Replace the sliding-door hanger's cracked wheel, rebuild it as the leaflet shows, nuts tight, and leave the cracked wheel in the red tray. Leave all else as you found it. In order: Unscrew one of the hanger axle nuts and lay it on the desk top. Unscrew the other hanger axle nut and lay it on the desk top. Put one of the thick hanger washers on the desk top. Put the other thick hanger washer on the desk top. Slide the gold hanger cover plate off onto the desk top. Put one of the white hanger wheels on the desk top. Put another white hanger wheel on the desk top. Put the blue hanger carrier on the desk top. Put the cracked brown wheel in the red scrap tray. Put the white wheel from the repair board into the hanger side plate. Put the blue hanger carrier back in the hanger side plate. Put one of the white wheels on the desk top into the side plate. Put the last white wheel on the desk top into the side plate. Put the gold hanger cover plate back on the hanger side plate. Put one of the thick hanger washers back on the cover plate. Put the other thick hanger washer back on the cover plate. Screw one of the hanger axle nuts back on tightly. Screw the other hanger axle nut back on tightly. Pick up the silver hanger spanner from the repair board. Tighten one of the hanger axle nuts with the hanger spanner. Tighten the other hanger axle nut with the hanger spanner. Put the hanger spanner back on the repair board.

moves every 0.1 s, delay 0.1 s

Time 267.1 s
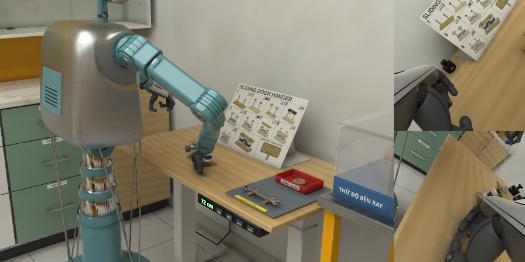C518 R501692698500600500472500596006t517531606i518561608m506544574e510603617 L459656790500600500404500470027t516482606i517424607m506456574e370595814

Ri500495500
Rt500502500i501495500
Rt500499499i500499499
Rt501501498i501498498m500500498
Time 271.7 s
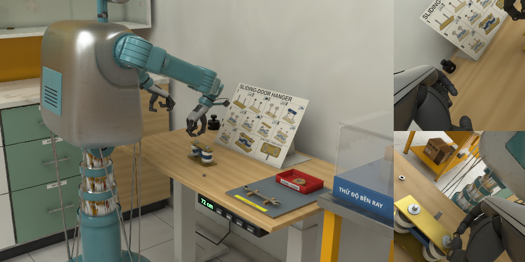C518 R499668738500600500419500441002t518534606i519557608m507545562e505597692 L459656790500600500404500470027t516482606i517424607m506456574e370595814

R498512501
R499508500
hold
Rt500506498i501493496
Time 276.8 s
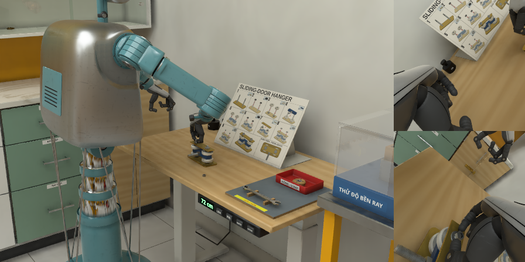C518 R501674738501600499452501588008t518531607i518564608m507544574e515608649 L459656790500600500404500470027t516482606i517424607m506456574e370595814

R498499502500451501500
R499499501500447501500
R498500500500443500500
R498500500500441500500e484488561
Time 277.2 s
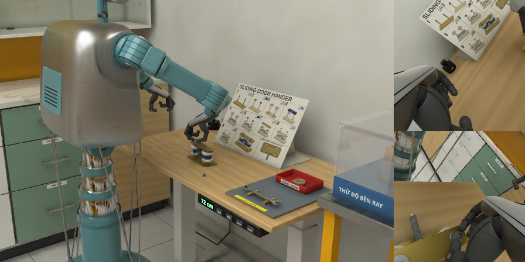C518 R500674739500600500405500532008t518531607i518564608m507544574e514606665 L459656790500600500404500470027t516482606i517424607m506456574e370595814

R498500500500441500500
R499500499500441499500
R499500498499441499500
R499500498499441499500
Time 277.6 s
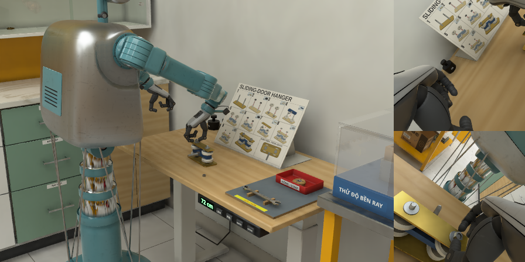C518 R499674738499600501414500449008t518530607i518564608m507544574e505601689 L459656790500600500404500470027t516482606i517424607m506456574e370595814

R500500499499450499500t500500499
R501500499499472498500
hold
R501501499500499499500
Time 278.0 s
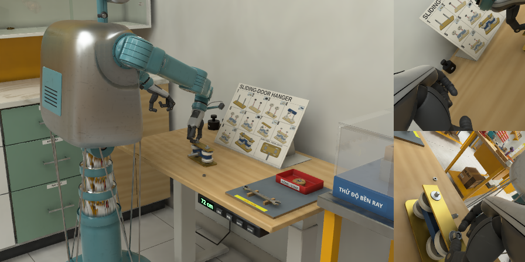C518 R499674738499600500455499411008t518531606i518564608m507544574e497599699 L459656790500600500404500470027t516482606i517424607m506456574e370595814

hold
R500500500
Rt500504500i500496500
Ri500495500
Rt500504500
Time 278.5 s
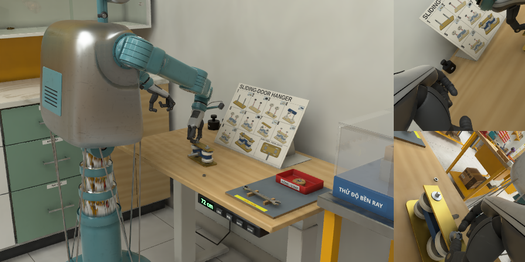C518 R499674738500600500455500411008t518531606i518563608m507544574e497599699 L459656790500600500404500470027t516482606i517424607m506456574e370595814

Rt500498500i501495500
Ri501495500
Ri501495500
Rt500501500i500499499
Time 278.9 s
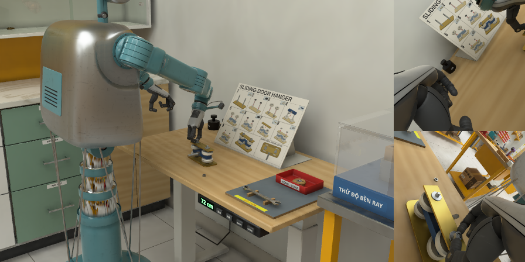C518 R499674738500600500455500411005t518531606i519557608m507544574e497599699 L459656790500600500404500470027t516482606i517424607m506456574e370595814

Rt500503499i500499498m500500497
R501500501500508500500e502497500
R501500501500530500500t500503499i500497499m500500497
R501500501500549500500m500500497
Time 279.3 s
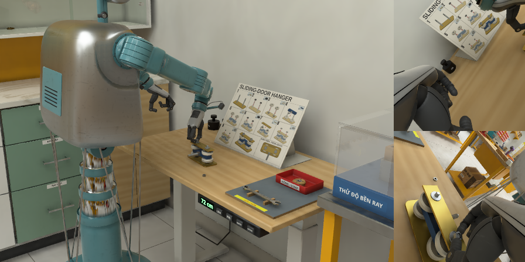C518 R499674738500600500451500413003t518532606i519557608m507544572e498599699 L459656790500600500404500470027t516482606i517424607m506456574e370595814

R501500501500557500500m500500497
R501500501500559500500m500500497e529509454
R502500501500559500500m500500497
R502500501501559500500
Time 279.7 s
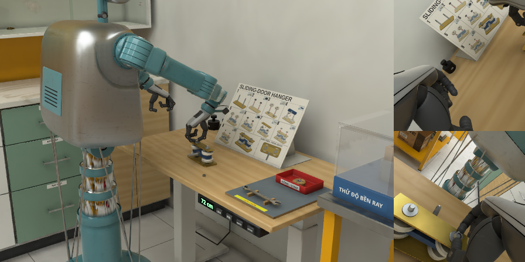C518 R499674739501600499404501472002t517533606i518557608m507544568e507602686 L459656790500600500404500470027t516482606i517424607m506456574e370595814

R502500500501559500500e518509438
R502500499501558501500
R502500499501554501500
R502500499501550500500 L500500500
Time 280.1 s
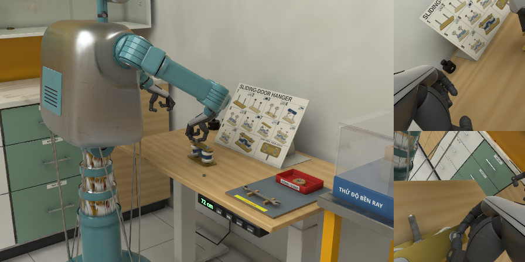C518 R500674739501600499416501554002t517533606i518557608m507544566e515605662 L459656790500600500404500470027t516482606i517424607m506456574e370594814

R501500499501546500500
R500500498501544500500e494511473
R500501498501543500500
R500501499501546500500
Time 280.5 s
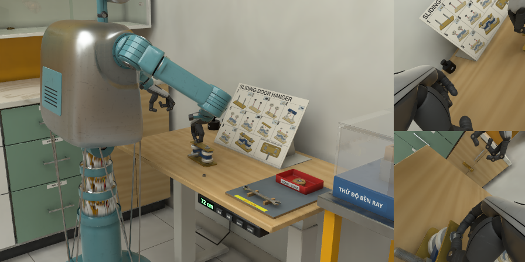C518 R501674739500600499470501595002t517533606i518557608m507544566e515607648 L459656790500600500404500470027t516482606i517424607m506456574e370595814

R500500499501549499500
R500500498500553499500
R500500498500557499500
R500500498500559498500
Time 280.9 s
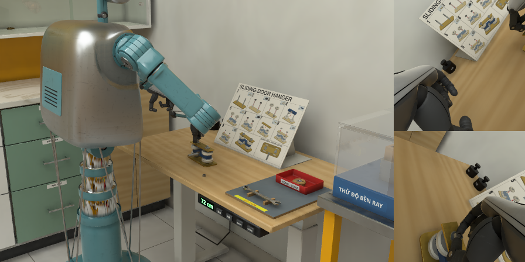C518 R501674738499600499539501592002t517534606i518557608m507544566e504620644 L459656790500600500404500470027t516482606i517424607m506456574e370595814

R500500499500560498500e458528536
R499500499500560499500
R499500499499558499500
R498500499499540499500
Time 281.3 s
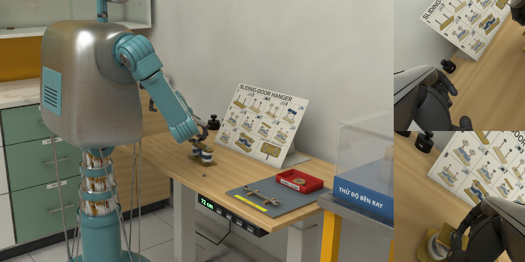C518 R501674737499600501595501530002t517533607i518557608m507544566e487632657 L459656790500600500404500470027t516482606i517424607m506456574e370594814

R499500499499517499500
hold
hold
Ri500498499
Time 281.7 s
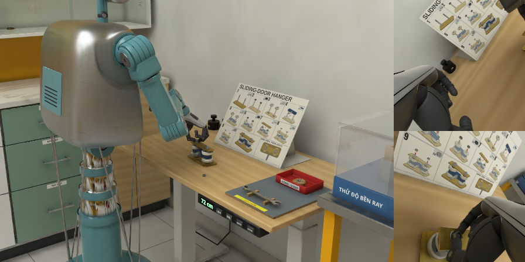C518 R500674737499600500600501494002t518533606i518557608m507544566e479634665 L459656790500600500404500470027t516482606i517424607m506456574e370595814

Rt500501500i500499500
Rt500499500i500501500
hold
Rt500498500i500502500
Rt500497501i500502500
Rt500496501i500504500
Rt500498500i499504500
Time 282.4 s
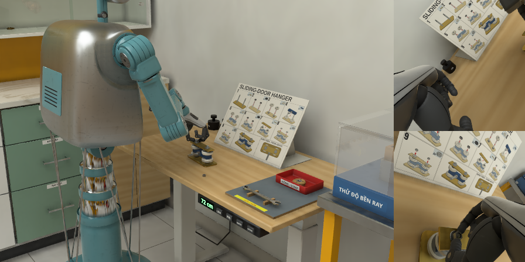C518 R500674737500600500600500495006t518531607i518559608m507544566e479634666 L459656790500600500404500470027t516482606i517424607m506456574e370595814

Rt500500499
Rt500502499i499502500m500500503
R500500500500499500500m500500505
R500500501500481500500m500500506e515497484
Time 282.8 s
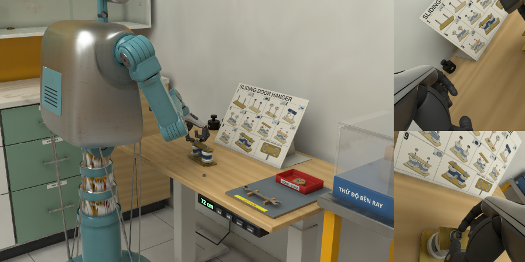C518 R500674737500600500600500495009t518529607i518563608m507544567e479634665 L459656790500600500404500470027t516482606i517424607m506456574e370595814

R501500501500458500500
R502500501500445500500m499500503
R501499501500441500500e542478458
R500499502500440501500
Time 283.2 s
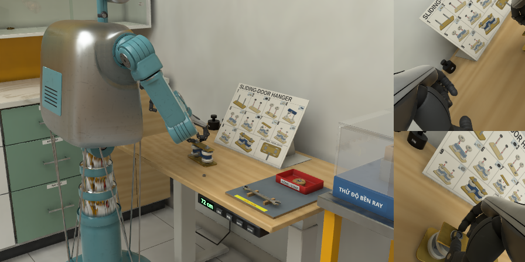C518 R501675737500600499590500543008t518530606i518564608m507544573e489632654 L459656790500600500404500470027t516482606i517424607m506456574e370595814

R500499502501441501500
R500499501501444502500
R500499501501446502500e537461498
R500499502501450501500
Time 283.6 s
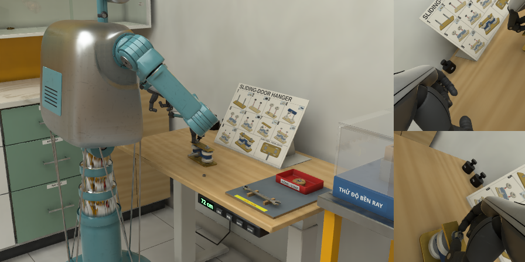C518 R501675738501600499527501596008t518531606i518564608m506544574e506619643 L459656790500600500404500470027t516482606i517424607m506456574e370595814

R501499502501455501500
R501499501500457501500
R500499501500457501500
R499498502500455501500
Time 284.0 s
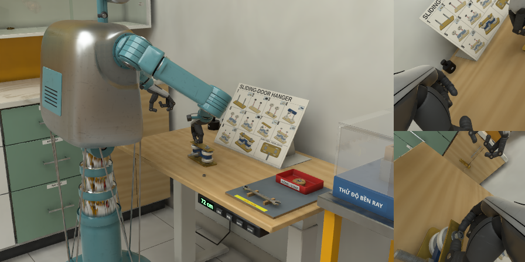C518 R501675738501600499460501592008t518531606i518564608m506544574e516606649 L459656790500600500404500470027t516482606i517424607m506456574e370595814

R498498502500452501500
R498499502500447501500
R498500501500443501500
R498499500500441500500
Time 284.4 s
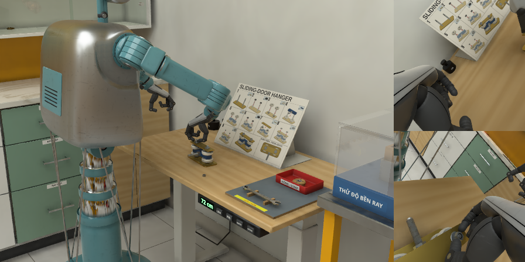C518 R500674739500600499410501544008t518531606i518564608m506544574e515604665 L459656790500600500404500470027t516482606i517424607m506456574e370595814

R498499499500441500500
R498500499500441499500
R499500499499441499500
R500500499499441499500e473487539
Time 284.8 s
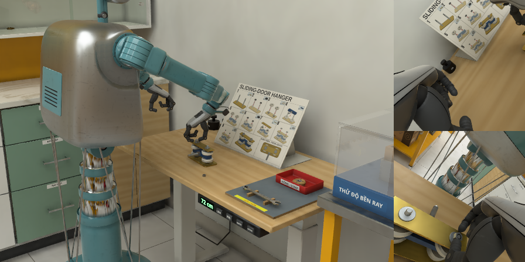C518 R499674739499600501408500460008t518530606i518564608m506544574e505601688 L459656790500600500404500470027t516482606i517424607m506456574e370595814

R500499498499448499500
R501499499499469498500
hold
R501501500500499499500
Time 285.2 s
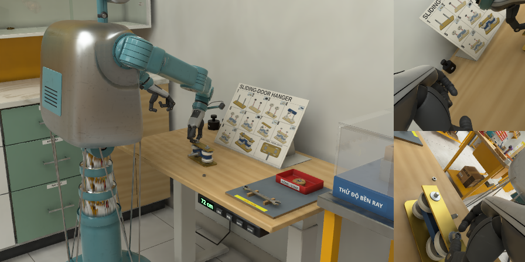C518 R499674738499600500455499411008t518530606i518564608m506544574e498598700 L459656790500600500404500470027t516482606i517424607m506456574e370595814

hold
Rt500504500i501495500
Rt500505500i501494500
Ri501494499
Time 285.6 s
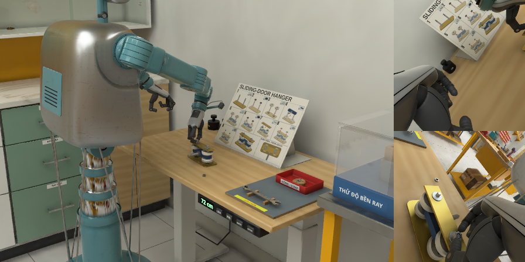C518 R499674738500600500456500410006t518532607i518562609m506544574e497598700 L459656790500600500404500470027t516482606i517424607m506456574e370595814

Rt500498499i500494499
R499500499t500498499i500497499
Rt500500499
R500500500500507500500t500503499m500500497
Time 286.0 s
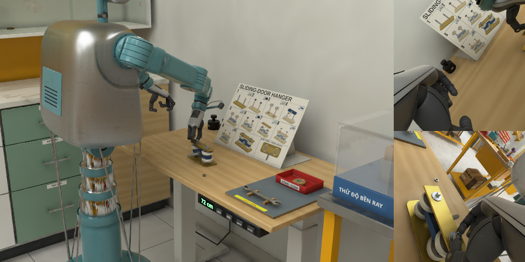C518 R499674738500600500456500410005t517531606i518557608m506544574e498598700 L459656790500600500404500470027t516482606i517424607m506456574e370595814

R500501501500529500500t500504499i500498499
R501501501501549500500t500504499m500500497
R501501500501558500500t501503499i501497499m500500497
R501501500500559501500t501502499m500500497e529509454
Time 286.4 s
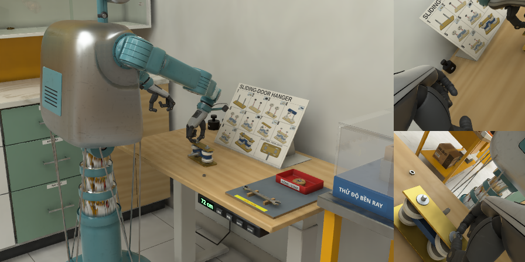C518 R499674739501600500419501442002t517533606i518557608m506544571e501599695 L459656790500600500404500470027t516482606i517424607m506456574e370595814

R502500500500559501500m500500497
R502501500500559500500m500500497
R502501499500559500500e519508439
R502500499501558501500
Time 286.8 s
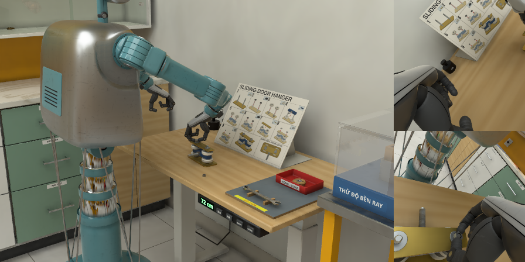C518 R500674739501600499403501524002t517534606i519557608m506544567e512604674 L459656790500600500404500470027t516482606i517424607m506456574e370595814

R502500499501553501500
R501501498501549500500
R500501498501546500500e495511463
R500501498501545500500
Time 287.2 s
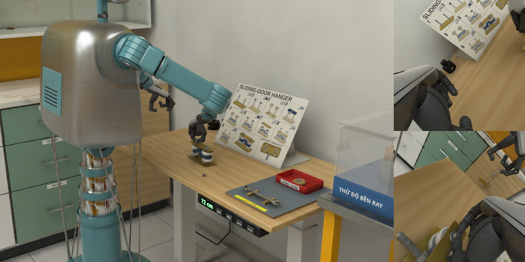C518 R501674739501600499446501584002t518534606i519558608m506544566e517605654 L459656790500600500404500470027t516482606i517424607m506456574e370595814

R500501498501544500500e484522476
R500501498501546500500
R500501498501550500500
R500501498500554499500
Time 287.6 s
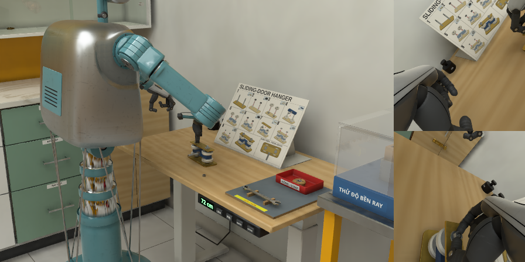C518 R501674738499600499510501600002t518534606i519558608m506544566e510614644 L459656790500600500404500470027t516482606i517424607m506456574e370595814

R500501498500557499500
R499501498500559499500
R499500498500559499500e457528535
R499500499499559498500
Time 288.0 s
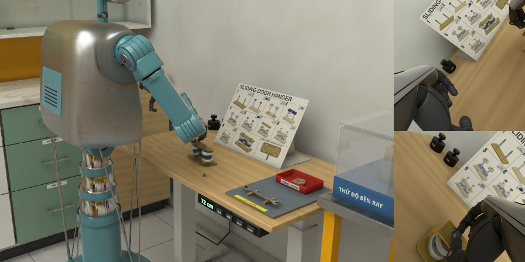C518 R501674737498600500580501560002t518534606i519557608m506544566e494629648 L459656790500600500404500470027t516482606i517424607m506456574e370595814

R499501499499559498500
R498500499499543499500e472506536
R499500499499519499500
hold
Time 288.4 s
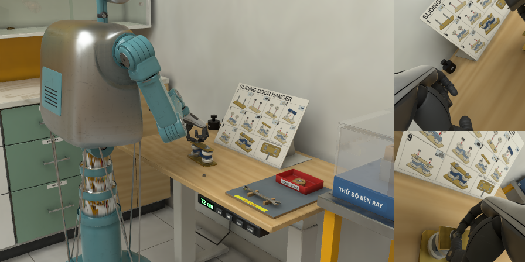C518 R500674737499600500600501495002t518533606i519557608m506544566e479635664 L459656790500600500404500470027t516482606i517424607m506456574e370595814

hold
hold
R500501500500500500500t500501499i500499499
Rt500499500i500501500
hold
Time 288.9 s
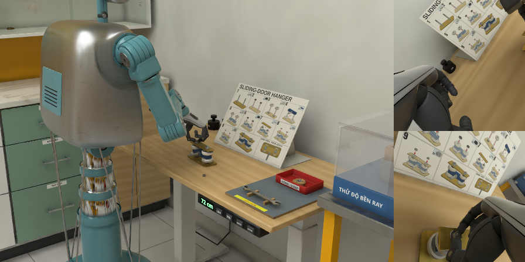C518 R500674737500600500600500494003t518533606i519558608m506544566e478635666 L459656790500600500404500470027t516482606i517424607m506456574e370595814

R500500500t500498500i500502500
Rt500497500i500502500
Rt500496501i500504500
Rt500497500
Rt500500499
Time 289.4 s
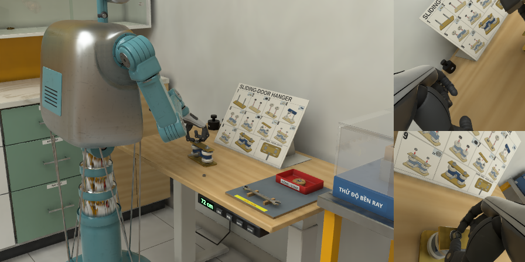C518 R500674737500600500600500494007t518530607i519560608m506544566e478635665 L459656790500600500404500470027t516482606i517424607m506456574e370595814

R501500501500483500500t500501499i499502500m500500502
R502500501500460500500t500502500m500500505
R502500501500445500500m500500506e538488455
R501500501501441501500m500500505
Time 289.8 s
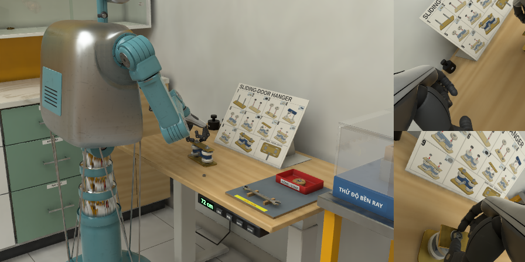C518 R501675737500600499598500521009t518530606i518563608m506544568e483634659 L459656790500600500404500470027t516482606i517424607m506456574e370595814

R500500501501441501500m500500503e544472462
R499499502500441501500t499500500
R500499501500443501500m500500501
R500499501501446501500
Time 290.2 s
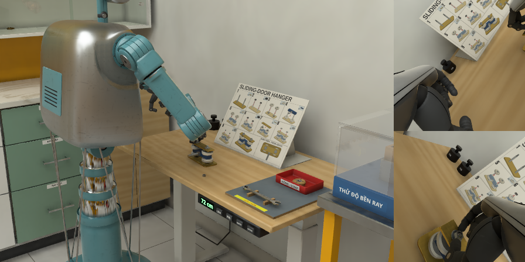C518 R501675738501600499548501588008t518531606i518564608m506543573e501624644 L459656790500600500404500470027t516482606i517424607m506456574e370595814

R500499501501450501500m500500501
R501499502501454501500
R501499502501456501500
R500498502500455501500
